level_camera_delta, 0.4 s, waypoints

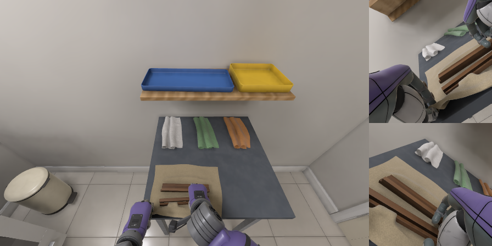R 35 609 176, 0 100 0, 0 0 100, 16, tips 17 25 106, 17 69 108, 7 43 74, -10 41 66. L -129 607 137, 0 97 26, 0 26 -97, 0, tips 16 -44 122, 21 -57 125, 4 -55 124, -13 -52 122. Base. Head 0 45. Camera 632, 0 70 71, 100 0 0

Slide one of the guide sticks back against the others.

R493502497496500500497t500502500i501497499m500500499r500500499 L500500500t501492497i500507498m500501499r500500500 B500500500
